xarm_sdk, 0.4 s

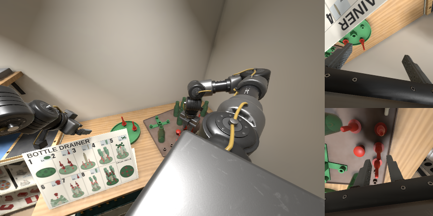R 228 -533 131, 0 0 -100, -99 12 0, 34. L 606 -119 315, 44 -37 -82, 90 17 40, 110. Base. Head -55 41. Camera 98 -69 709, 43 -61 -66, -82 -58 0
right.set_servo_cartesian([227.6, -533.1, 131.5, 179.9, 0.1, -96.9])
right.set_gripper_position(260)
left.set_servo_cartesian([606.4, -118.6, 315.0, 153.7, 23.9, 89.4])
left.set_gripper_position(850)
base.move(0.0, 0.0, 0.0)
head.move(-54.9, 41.3)

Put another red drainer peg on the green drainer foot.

right.set_servo_cartesian([228.5, -533.1, 111.2, 179.9, 0.1, -96.9])
left.set_servo_cartesian([606.7, -118.5, 314.8, 153.8, 23.9, 89.4])
head.move(-54.8, 41.3)
